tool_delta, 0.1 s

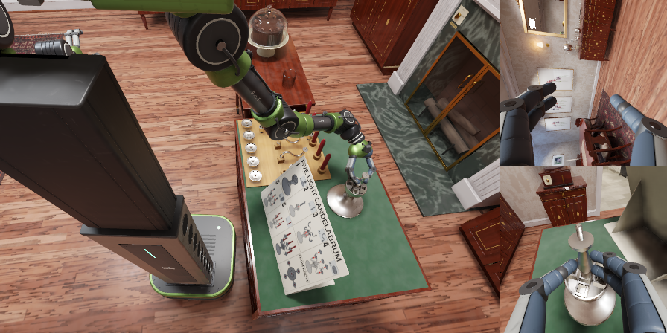R 447 850 479, 2 52 -86, -100 1 -2, 18, tips 0 -18 145, 12 17 147, -12 17 146. L -610 585 884, -22 18 96, 3 98 -18, 80, tips 0 49 146, 12 -48 147, -12 -48 147. Base. Camera 1817, 2 85 53, 100 -2 0

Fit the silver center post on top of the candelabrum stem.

R500500499500500500505t500497500i500503500m500503500 L500500500500500500501t500500500i500500500m500500500 B500500500
